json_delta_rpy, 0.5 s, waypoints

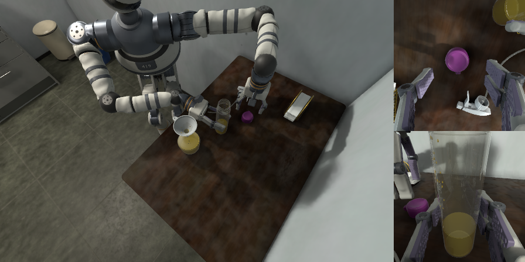R 405 318 77, 55 82 -17, 83 -56 1, 50. L 358 439 88, 0 0 -100, -47 -88 0, 82. Camera 778 205 737, -46 0 -89, 10 99 -6

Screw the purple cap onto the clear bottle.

{"right": {"position": {"x": -0.2, "y": 0.2, "z": 0.1}, "rotation": {"roll": 0.1, "pitch": 0.0, "yaw": 0.0}, "grip": 0.34}, "left": {"position": {"x": 3.8, "y": 2.7, "z": -44.4}, "rotation": {"roll": 0.0, "pitch": -0.1, "yaw": 0.0}}}
